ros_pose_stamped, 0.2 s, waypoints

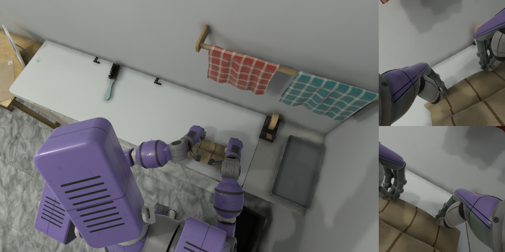R 475 -155 845, 17 14 -98, 99 -2 16, 0, tips 15 39 125, 22 50 125, 4 49 124, -12 47 122. L 470 -16 843, 16 -14 -98, -99 1 -16, 0, tips 15 -41 123, 21 -55 125, 4 -55 124, -12 -51 121. Base. Camera 144 -190 1965, 30 21 -93, 39 -92 -8
right_pose: {position: {x: 0.4754, y: -0.1555, z: 0.8453}, orientation: {x: 0.705, y: 0.701, z: 0.109, w: 0.009}}
right_gripper: {position: 0.0000}
right_thumb: {thumb_x: 0.0152, thumb_y: 0.0386, thumb_z: 0.1252}
right_index: {index_x: 0.0224, index_y: 0.0496, index_z: 0.1255}
right_middle: {middle_x: 0.0043, middle_y: 0.0488, middle_z: 0.1245}
right_ring: {ring_x: -0.0125, ring_y: 0.0472, ring_z: 0.1218}
left_pose: {position: {x: 0.4703, y: -0.0165, z: 0.8434}, orientation: {x: -0.696, y: 0.710, z: -0.105, w: 0.009}}
left_gripper: {position: 0.0000}
left_thumb: {thumb_x: 0.0152, thumb_y: -0.0414, thumb_z: 0.1232}
left_index: {index_x: 0.0212, index_y: -0.0548, index_z: 0.1247}
left_middle: {middle_x: 0.0042, middle_y: -0.0552, middle_z: 0.1244}
left_ring: {ring_x: -0.0122, ring_y: -0.0512, ring_z: 0.1213}
base: {forward: 0.0000, left: 0.0000, turn_left: 0.000}

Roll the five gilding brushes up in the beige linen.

right_pose: {position: {x: 0.4616, y: -0.1558, z: 0.8560}, orientation: {x: 0.701, y: 0.701, z: 0.127, w: 0.030}}
right_thumb: {thumb_x: 0.0167, thumb_y: 0.0571, thumb_z: 0.1185}
right_index: {index_x: 0.0202, index_y: 0.0392, index_z: 0.1215}
right_middle: {middle_x: 0.0044, middle_y: 0.0466, middle_z: 0.1235}
right_ring: {ring_x: -0.0125, ring_y: 0.0480, ring_z: 0.1218}
left_pose: {position: {x: 0.4561, y: -0.0172, z: 0.8536}, orientation: {x: -0.693, y: 0.709, z: -0.127, w: 0.028}}
left_thumb: {thumb_x: 0.0154, thumb_y: -0.0427, thumb_z: 0.1232}
left_index: {index_x: 0.0208, index_y: -0.0525, index_z: 0.1238}
left_middle: {middle_x: 0.0042, middle_y: -0.0550, middle_z: 0.1243}
left_ring: {ring_x: -0.0122, ring_y: -0.0519, ring_z: 0.1213}
